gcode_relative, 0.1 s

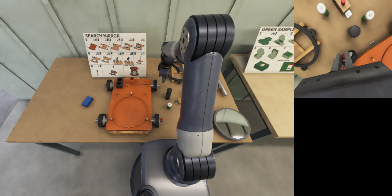R 540 43 114, -1 0 -100, -92 39 1, 12. Base. Head 0 57. Camera 11 153 716, 54 0 -84, 0 -100 0

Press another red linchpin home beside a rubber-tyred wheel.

G91 G1 X3.2 Y6.0 Z-3.9 A-0.4 B0.3 C2.2 S0.5
